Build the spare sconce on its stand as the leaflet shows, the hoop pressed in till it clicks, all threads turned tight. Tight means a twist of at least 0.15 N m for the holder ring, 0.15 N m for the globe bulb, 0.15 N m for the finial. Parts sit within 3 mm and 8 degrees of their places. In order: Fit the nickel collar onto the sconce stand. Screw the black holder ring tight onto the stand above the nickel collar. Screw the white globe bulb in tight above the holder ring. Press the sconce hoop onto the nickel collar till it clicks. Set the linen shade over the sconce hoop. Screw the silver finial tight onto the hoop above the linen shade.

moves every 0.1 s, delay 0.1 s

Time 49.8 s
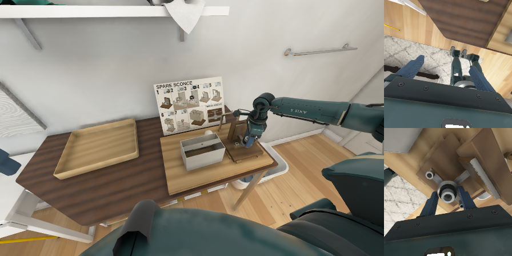C543 R564621356500600500505500600050e612546301 L407553276500600500595500530110e365529221

R500500499500450500500
R500500499500449500500
R500501500500449500500
R500501500500449500500
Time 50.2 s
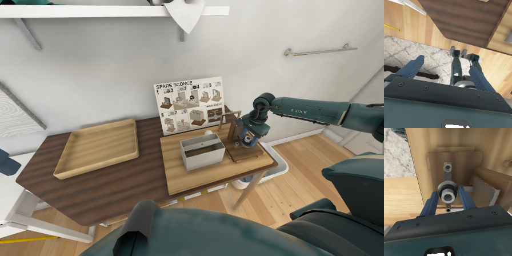C543 R564621355500600500434500575050e612547301 L407553276500600500595500530110e365529221

R500500500500449500500
R500499500500448500500e499496502
R500500500500449500500
R500500500500450500500
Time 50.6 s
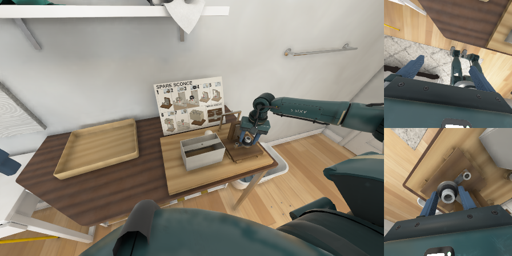C543 R564621355500600500400500509050e612546301 L407553276500600500595500530110e365529221

R500501500500449500500
R500500500500449500500
R500499500500449500500
R500499500500449500500
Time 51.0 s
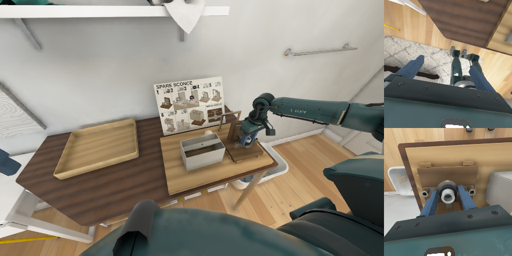C543 R564621355500600500423500437050e612546301 L407553276500600500595500530110e365529221

R500500500500449500500
R500501500500449500500e500496501
R500500500500449500500
R500499500500449500500
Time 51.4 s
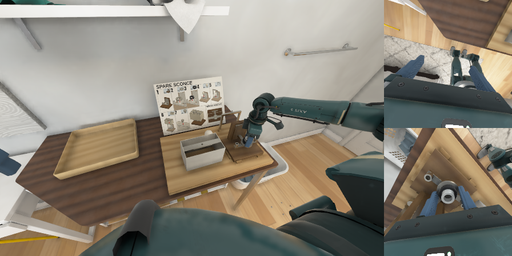C543 R564621355500600500489500401050e612545301 L407553276500600500595500530110e365529221

R500500500500449500500
R500501500500449500500
R500500500500449500500
R500500500500449500500
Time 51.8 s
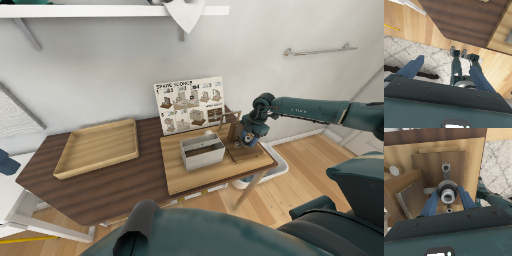C543 R564621355500600500561500421050e612546301 L407552276500600500595500530110e365529221

R500500500500449500500
R500500500500460500500
R500500500500481500500
hold
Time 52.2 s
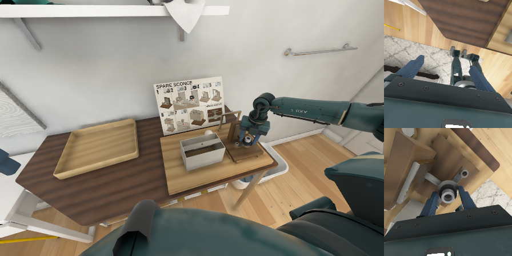C543 R564621355500600500594500465050e612546301 L407552276500600500595500530110e365529221

hold
R500500500500500500484
hold
hold
hold
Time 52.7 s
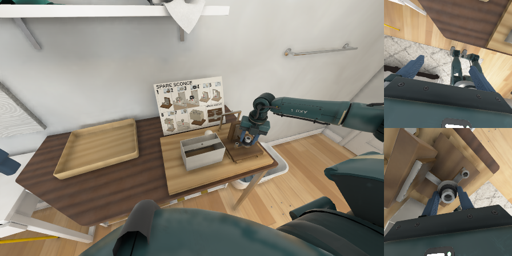C543 R564621355500600500594500465039e612546301 L407552276500600500595500530110e365529221

R500500500500504500500
R500500500500522500492e499496502
R500500500500542500500
R500500500500551500500
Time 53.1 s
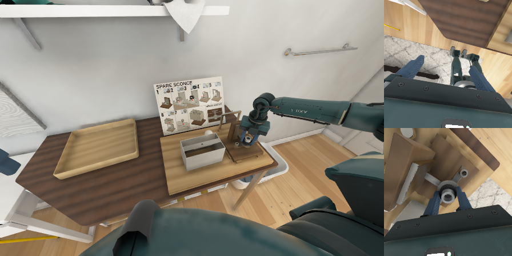C543 R564621355500600500583500445039e612545301 L407553276500600500595500530110e365529221

R500500500500553500500
R500500500500553500500
R500500500500553500500
R500500500500553500500
